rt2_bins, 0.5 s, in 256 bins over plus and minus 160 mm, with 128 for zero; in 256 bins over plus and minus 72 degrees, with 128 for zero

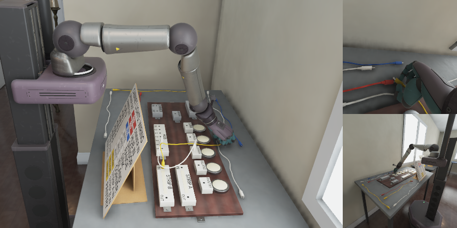R 654 98 802, 15 23 -96, 84 -55 0, 4, tips 18 33 106, 19 58 108, 7 45 62, -10 43 56, -22 42 51. Base. Camera 259 -981 1510, 12 88 -46, 99 -11 6

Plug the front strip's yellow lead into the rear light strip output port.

0 128 128 128 128 128 128 232 128 128 127 127 132 128 128 127 137 128 126 134 128 127 133 128 128 128
